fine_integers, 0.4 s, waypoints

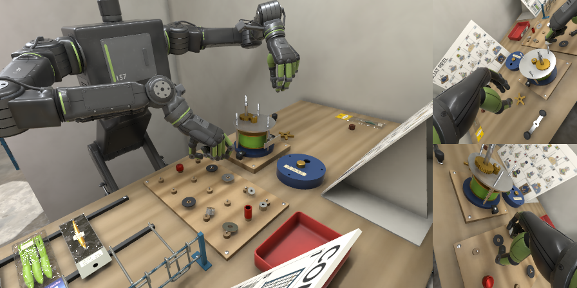R 478 -1 43, 0 1 -100, 76 64 0, 26, tips 17 19 106, 16 75 107, 6 44 74, -10 40 66, -22 39 59. L 466 292 172, -1 0 -100, -91 42 1, 20, tips 15 -29 124, 24 -64 125, 6 -64 125, -10 -40 66, -21 -39 60. Base. Camera 920 -343 408, -67 55 -49, 66 75 -7
47826,-135,4298,-13235,-28469,-79,2593,1662,1855,10647,1633,7537,10737,614,4360,7410,-988,4008,6580,-2150,3895,5939,46593,29207,17232,16942,-26396,-73,1999,1507,-2938,12410,2357,-6438,12528,627,-6435,12514,-989,-4043,6594,-2108,-3882,5978,0,0,0

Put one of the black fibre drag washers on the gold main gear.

47964,-276,1022,-13223,-28467,-81,2620,1665,1835,10647,1573,7502,10752,615,4362,7421,-996,4034,6531,-2066,3909,5907,46607,29208,17222,16939,-26399,-76,2038,1433,-2892,12397,2358,-6432,12529,634,-6473,12553,-992,-4049,6540,-2083,-3872,5976,3,14,3
